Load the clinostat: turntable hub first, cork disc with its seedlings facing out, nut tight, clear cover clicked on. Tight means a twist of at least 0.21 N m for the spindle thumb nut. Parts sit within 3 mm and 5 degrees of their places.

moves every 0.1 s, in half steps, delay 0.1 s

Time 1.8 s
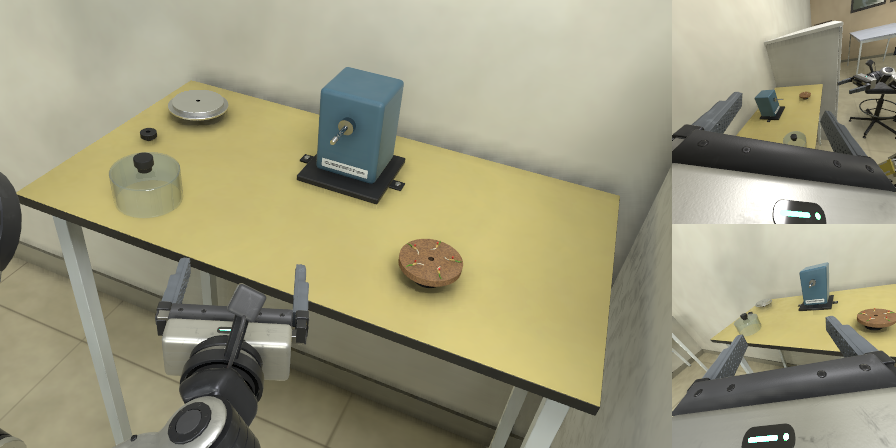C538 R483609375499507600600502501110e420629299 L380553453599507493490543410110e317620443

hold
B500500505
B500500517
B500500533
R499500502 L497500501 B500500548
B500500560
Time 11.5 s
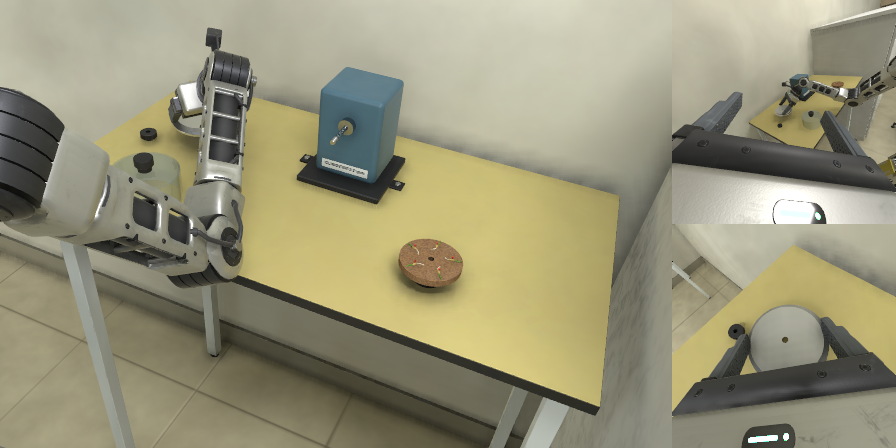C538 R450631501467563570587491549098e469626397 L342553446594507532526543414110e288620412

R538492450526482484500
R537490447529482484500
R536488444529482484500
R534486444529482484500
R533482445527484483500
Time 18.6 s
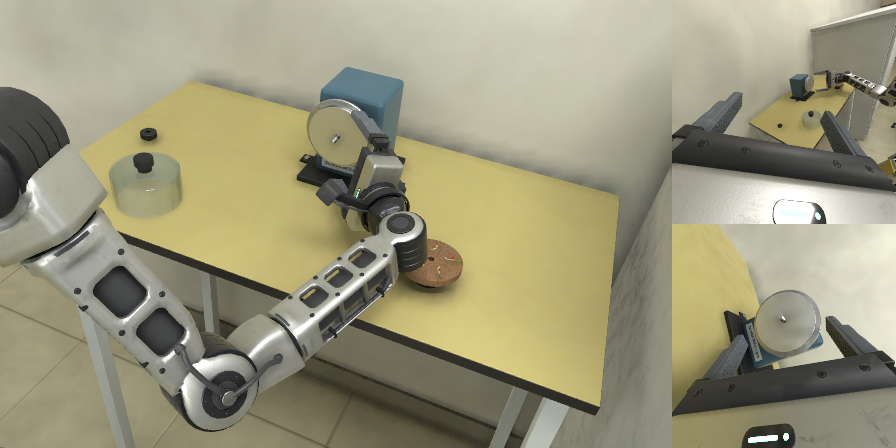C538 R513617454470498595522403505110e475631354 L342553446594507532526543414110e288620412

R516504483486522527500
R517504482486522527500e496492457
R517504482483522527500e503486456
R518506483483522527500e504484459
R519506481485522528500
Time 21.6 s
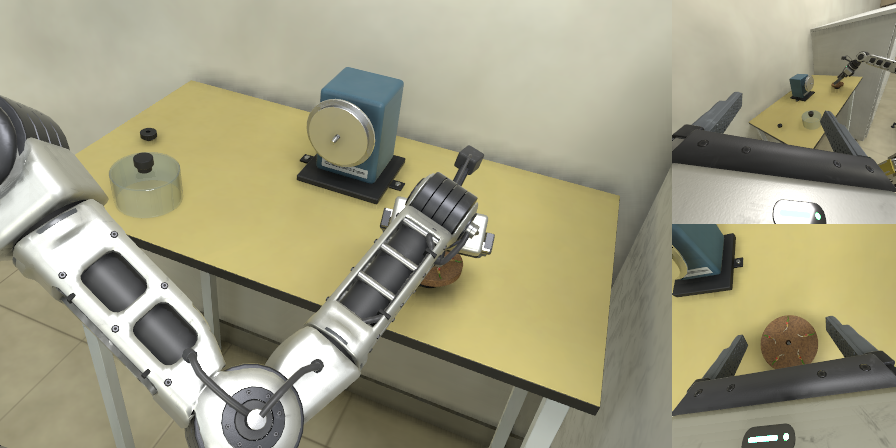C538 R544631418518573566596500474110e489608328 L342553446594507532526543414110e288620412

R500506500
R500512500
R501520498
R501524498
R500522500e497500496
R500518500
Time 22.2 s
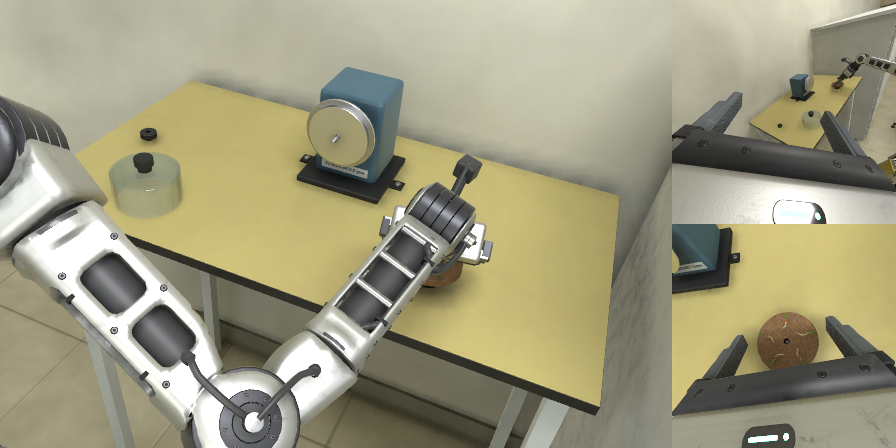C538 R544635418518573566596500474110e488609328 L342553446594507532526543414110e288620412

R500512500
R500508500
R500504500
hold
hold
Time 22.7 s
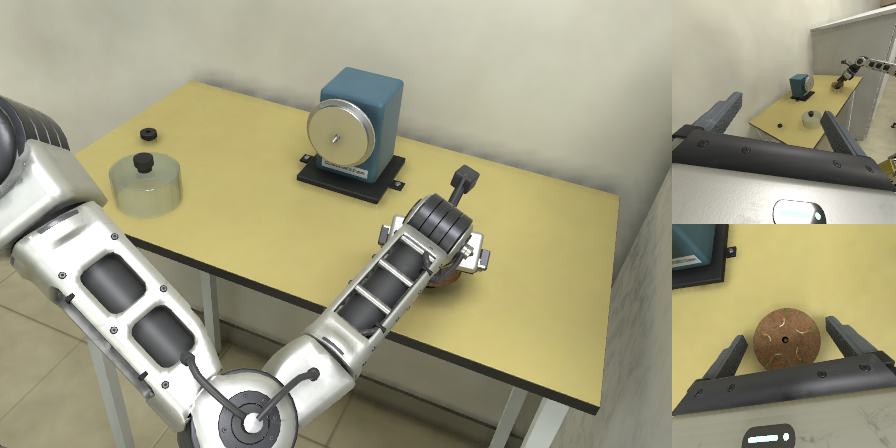C538 R544638418518573566596500474110e487609328 L342553446594507532526543414110e288620412

hold
R500500500500500500460
R500500500500500500460
R500500500500500500460
R500500500500500500490
R500496500500500500490
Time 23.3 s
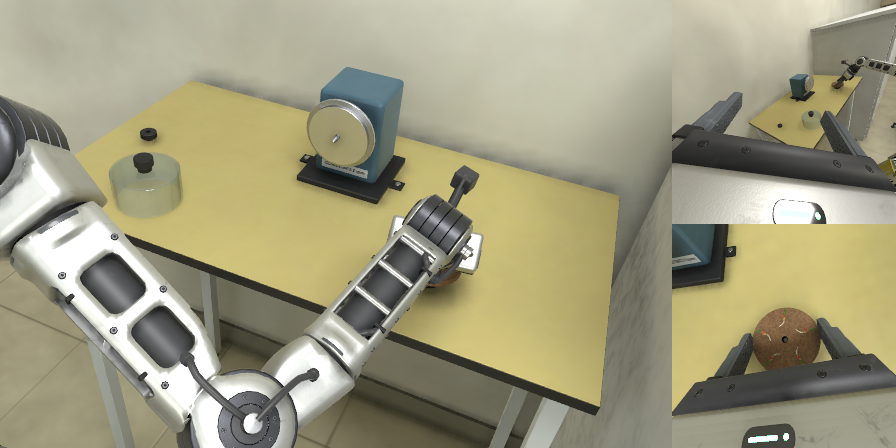C538 R544638418518573566596500474088e487609328 L342553446594507532526543414110e288620412

R500490500500500500490
R500480500
R500472500
R500470500
R500478500
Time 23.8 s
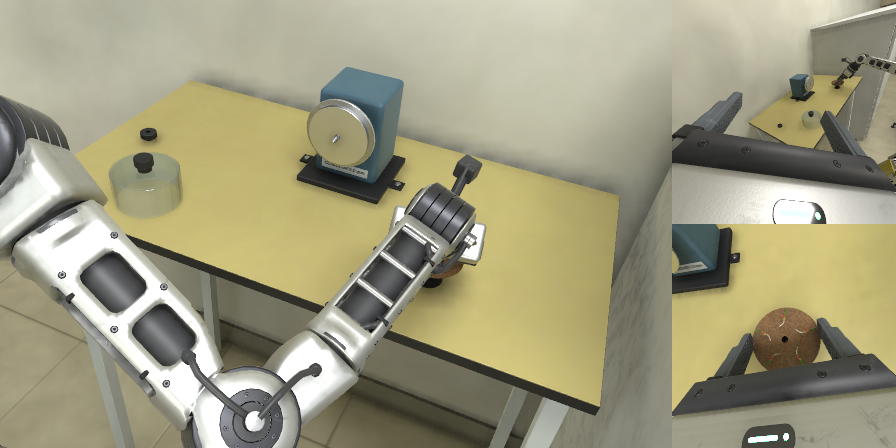C538 R544633418518573566596500473088e488608328 L342553446594507532526543414110e288620412

R500488500
R500494500
hold
hold
hold
R498498504502498496500
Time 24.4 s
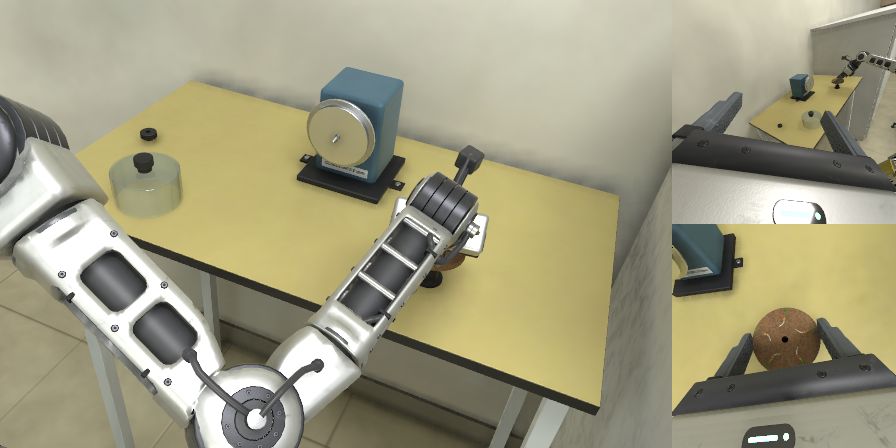C538 R544631418518573566596500474088e489608328 L342553446594507532526543414110e288620412

R494498506504496493500
R487496511507492486500
R483494516510488481500
R479490518515486476500
R475488521517484473500
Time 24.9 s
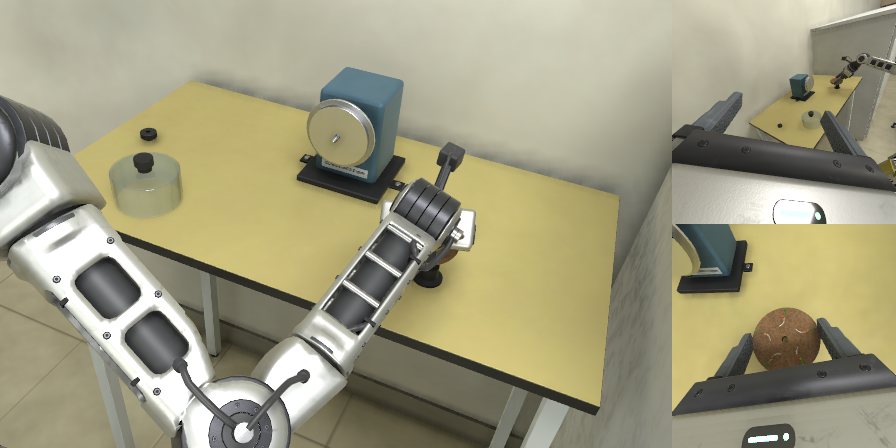C538 R541629421521566572597490480088e486610327 L342553446594507532526543414110e288620412

R472488524518482471500
R472488524517480473500
R472488524517482473500e477518492
R471488525518482471500
R469488524518482471500
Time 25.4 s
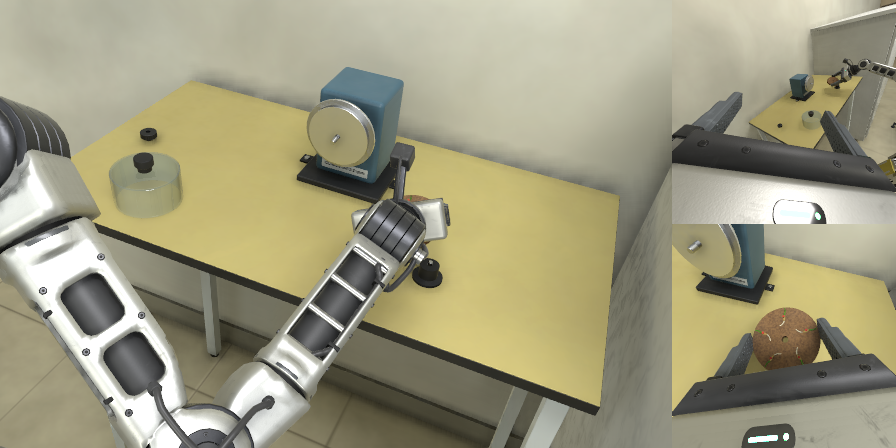C538 R534626427524548585594467493088e479616325 L342553446594507532526543414110e288620412

R469486524517480473500
R469488524517480473500
R469490524517480473500
R468490526518482471500
R468488526518482471500
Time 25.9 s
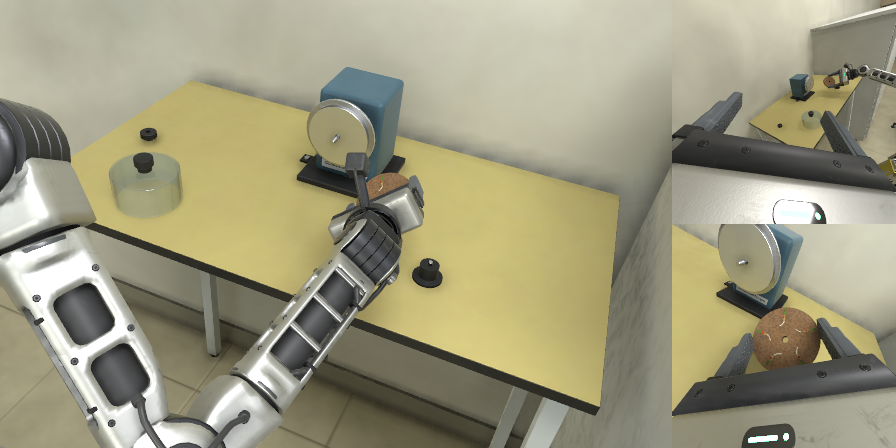C538 R525623434518528594583444501088e473622325 L342553446594507532526543414110e288620412

R466488525517480473500
R469488524517480473500
R469490524517480473500
R468490526517480473500
R469492524518480471500
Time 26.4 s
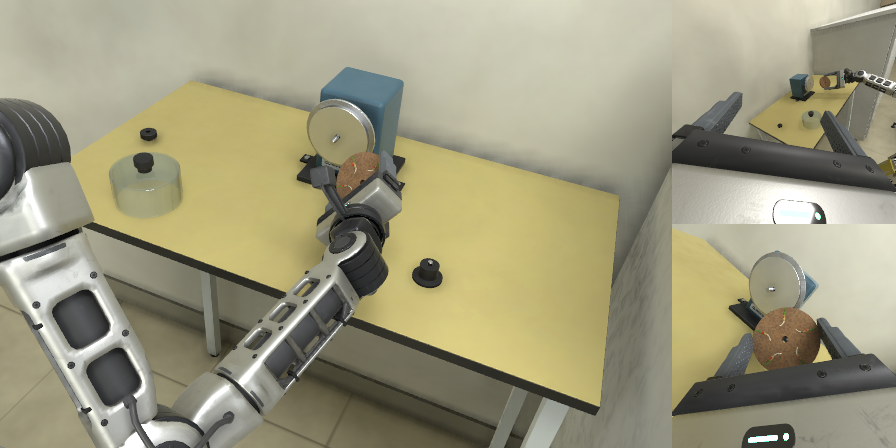C538 R517620441505509599565424504088e468629332 L342553446594507532526543414110e288620412

R469492524518480471500
R469492524518480474500
R471492525517480473500
R472494524517480473500
R474494523517480473500
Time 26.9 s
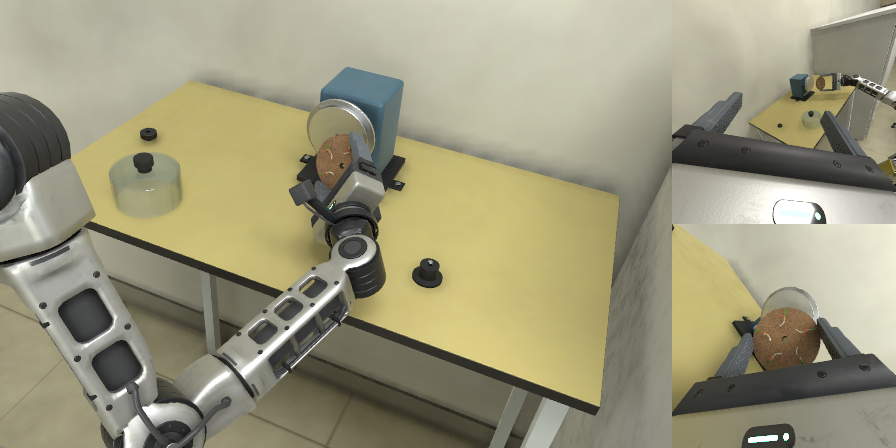C538 R508618448485492599541409499088e464635345 L342553446594507532526543414110e288620412

R474494523517482473500
R477494522516482474500
R483496518512486481500
R490498515509490487500
R496500512504494493500
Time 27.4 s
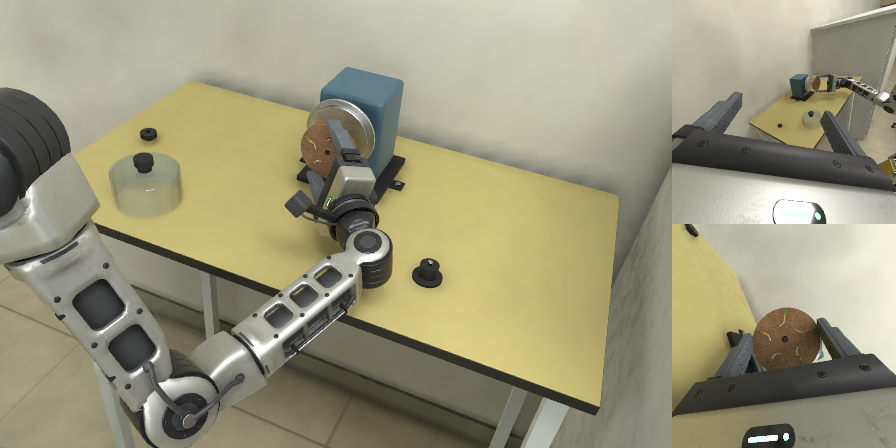C538 R503616453470485594523403492088e466636353 L342553446594507532526543414110e288620412

R500500509
R502500505
R503500504
hold
hold
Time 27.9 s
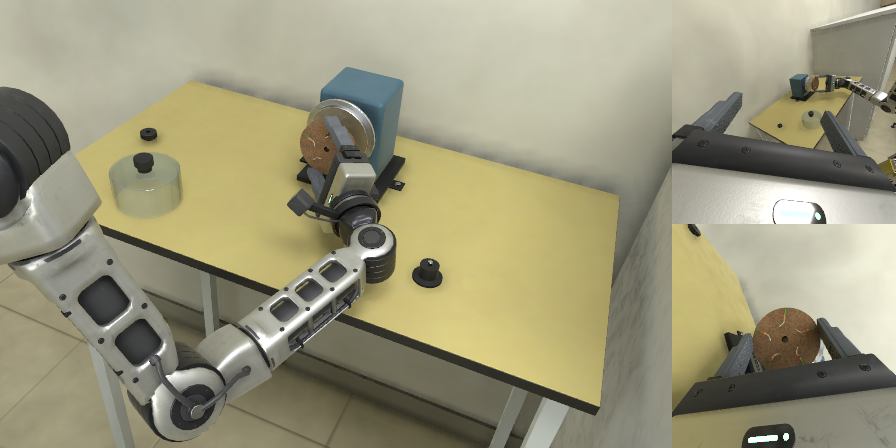C538 R503617455468485593522403491088e467636356 L342553446594507532526543414110e288620412

hold
R499500502501500498500
R501500503
R502498505
R504498509502500501500
R507498513
R506500514
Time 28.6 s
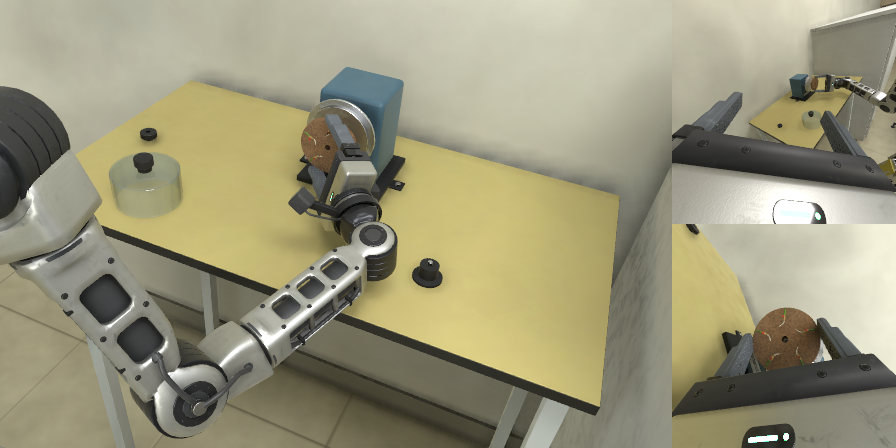C538 R503616456468484593521403490088e468636357 L342553446594507532526543414110e288620412

R505500512
R502500508
hold
hold
hold
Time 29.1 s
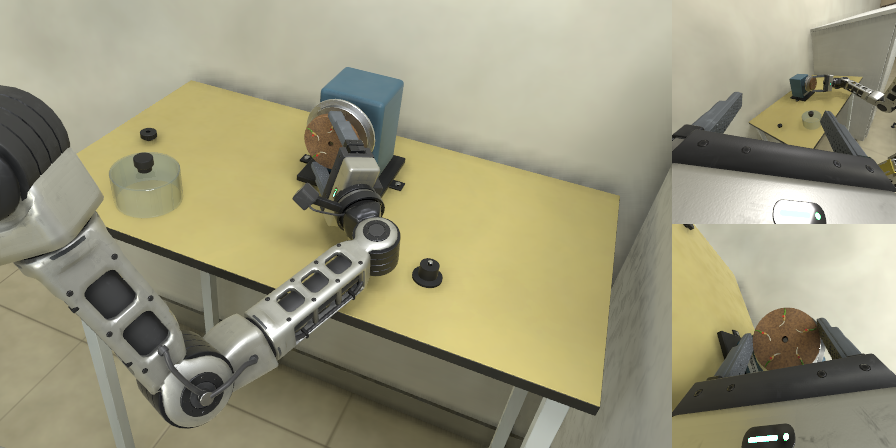C538 R504616458468484593521403490088e469635359 L342553446594507532526543414110e288620412

R503500504
R506500510
R508500515
R507500517
R506500514
R504500509
